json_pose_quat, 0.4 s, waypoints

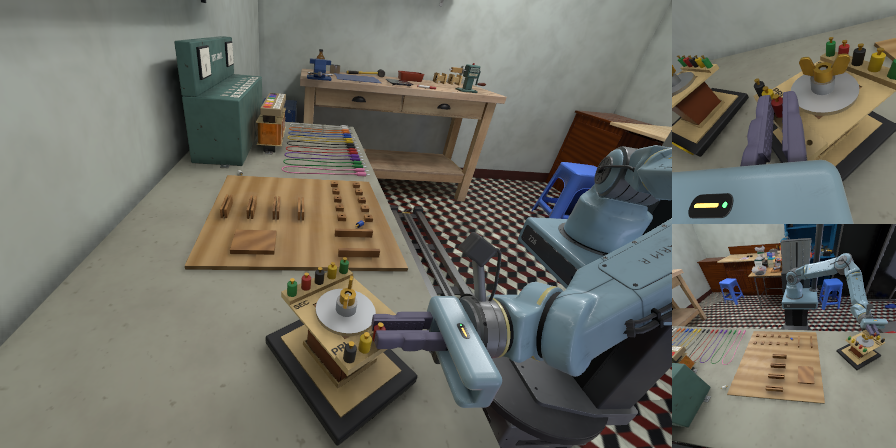R 716 410 116, 100 0 -2, 0 -100 0, 10. Base. Camera 808 643 377, -11 -85 -51, -99 7 9
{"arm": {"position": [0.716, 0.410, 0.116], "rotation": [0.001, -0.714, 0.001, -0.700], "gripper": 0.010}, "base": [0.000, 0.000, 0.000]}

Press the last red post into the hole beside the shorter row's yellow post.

{"arm": {"position": [0.716, 0.410, 0.104], "gripper": 0.000}}
